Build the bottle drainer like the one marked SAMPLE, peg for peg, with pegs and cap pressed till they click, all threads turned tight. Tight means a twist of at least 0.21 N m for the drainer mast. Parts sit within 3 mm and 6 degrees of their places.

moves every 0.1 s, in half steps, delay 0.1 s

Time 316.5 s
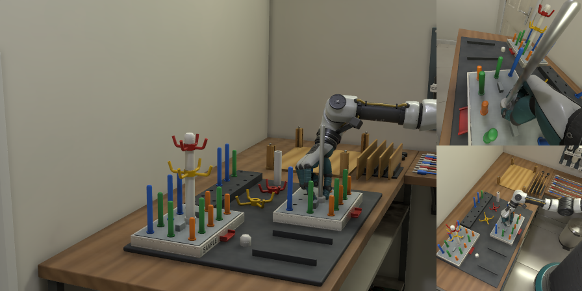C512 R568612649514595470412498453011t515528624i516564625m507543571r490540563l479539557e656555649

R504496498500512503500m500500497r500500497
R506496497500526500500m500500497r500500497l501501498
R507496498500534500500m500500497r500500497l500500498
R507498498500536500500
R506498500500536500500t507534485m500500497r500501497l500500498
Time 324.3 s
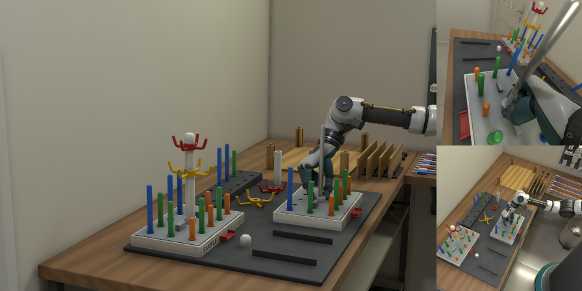C512 R569612649510594468406498466011t513529624i516565625m507544567r490540560l479540554e663563648

R504494498500536500500t505518495i502483494m500500497l500501498
R504494498500528503500t507522493i502479492m500500497
R503494500500516503500t509525492i503476491m500501498r500501499l500501499
Rt511528490i503472489l500501499
Rt512531488i504469487r500501499
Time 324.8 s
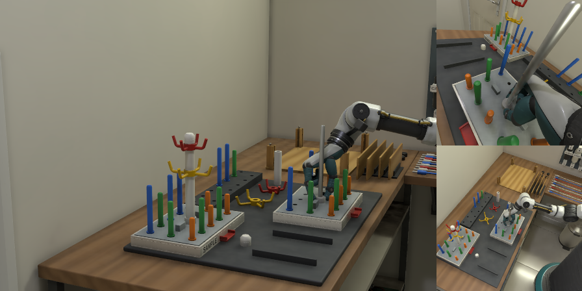C512 R569612649502594467401498487010t510530623i516565625m507544563r490541557l478541552e668569647

Rt510529488i499470486r499501499
R503494491500500500500t509532486i495467483
R503496497500508500500t512534485r500501499
R501496501500516500500t515534485r500501499
R503498503500522500500i504467484
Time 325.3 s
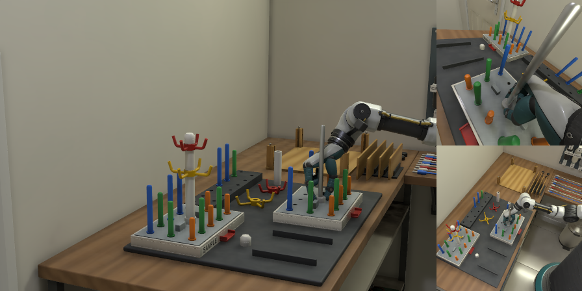C512 R569612649501594467400498491010t509530623i517565625m507545563r490542556l478542551e669570646

R503498503501522501500t517534484
Rt518534484
hold
R501498501500504500500t520534484
hold
hold
